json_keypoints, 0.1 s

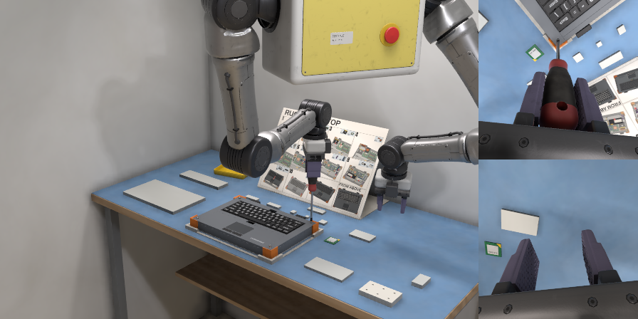R 172 -281 119, 14 -11 -98, -62 -79 0, 52. L 303 -93 203, 0 1 -100, 95 -32 0, 31. Base. Camera -1154 623 829, 89 -30 -34, -32 -95 -1
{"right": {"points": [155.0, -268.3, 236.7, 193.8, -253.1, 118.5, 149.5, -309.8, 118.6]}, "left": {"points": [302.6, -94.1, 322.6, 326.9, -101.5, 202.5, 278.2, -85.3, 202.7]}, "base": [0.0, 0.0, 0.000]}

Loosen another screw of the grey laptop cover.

{"right": {"points": [154.7, -268.0, 236.8, 193.5, -252.7, 118.6, 149.1, -309.5, 118.7]}, "left": {"points": [301.9, -93.6, 320.6, 311.3, -95.9, 200.6, 292.3, -89.7, 200.6]}, "base": [-0.1, -0.1, 0.000]}
